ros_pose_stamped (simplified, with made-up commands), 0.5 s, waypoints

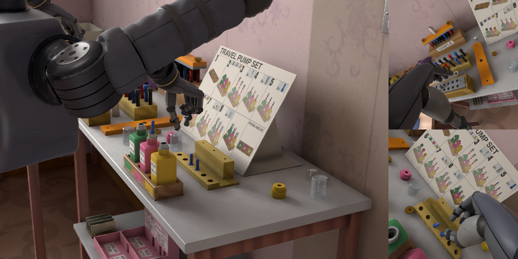R 459 -32 955, 5 0 -100, 100 6 5, 8, tips 15 31 124, 16 63 125, 6 43 74, -10 40 66, -22 39 59. L 397 395 1080, 0 0 -100, -100 0 0, 96, tips 15 12 123, 21 -106 124, 4 -106 125, -13 -107 122, -28 -104 102. Base. Camera -428 -1013 1413, 65 68 -34, 73 -68 1
right_pose: {position: {x: 0.4587, y: -0.0322, z: 0.9547}, orientation: {x: 0.687, y: 0.726, z: 0.019, w: 0.017}}
right_gripper: {position: 0.0076}
right_thumb: {thumb_x: 0.0146, thumb_y: 0.0307, thumb_z: 0.1243}
right_index: {index_x: 0.0155, index_y: 0.0631, index_z: 0.1255}
right_middle: {middle_x: 0.0064, middle_y: 0.0434, middle_z: 0.0742}
right_ring: {ring_x: -0.0102, ring_y: 0.0404, ring_z: 0.0658}
right_little: {little_x: -0.0216, little_y: 0.0390, little_z: 0.0594}
left_pose: {position: {x: 0.3973, y: 0.3950, z: 1.0803}, orientation: {x: 0.707, y: -0.707, z: 0.000, w: 0.000}}
left_gripper: {position: 0.0960}
left_thumb: {thumb_x: 0.0150, thumb_y: 0.0120, thumb_z: 0.1231}
left_index: {index_x: 0.0211, index_y: -0.1057, index_z: 0.1242}
left_middle: {middle_x: 0.0039, middle_y: -0.1062, middle_z: 0.1253}
left_ring: {ring_x: -0.0126, ring_y: -0.1069, ring_z: 0.1215}
left_little: {little_x: -0.0281, little_y: -0.1044, little_z: 0.1022}
base: {forward: 0.0000, left: 0.0000, turn_left: 0.000}

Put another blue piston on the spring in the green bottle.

right_pose: {position: {x: 0.4877, y: -0.0363, z: 0.8870}, orientation: {x: 0.635, y: 0.772, z: 0.022, w: 0.018}}
right_gripper: {position: 0.0070}
right_thumb: {thumb_x: 0.0148, thumb_y: 0.0309, thumb_z: 0.1244}
right_index: {index_x: 0.0151, index_y: 0.0625, index_z: 0.1254}
right_middle: {middle_x: 0.0062, middle_y: 0.0435, middle_z: 0.0741}
right_ring: {ring_x: -0.0103, ring_y: 0.0406, ring_z: 0.0662}
right_little: {little_x: -0.0215, little_y: 0.0386, little_z: 0.0598}
left_pose: {position: {x: 0.3973, y: 0.3950, z: 1.0804}, orientation: {x: 0.707, y: -0.707, z: 0.000, w: 0.000}}
base: {forward: -0.0002, left: 0.0000, turn_left: 0.000}
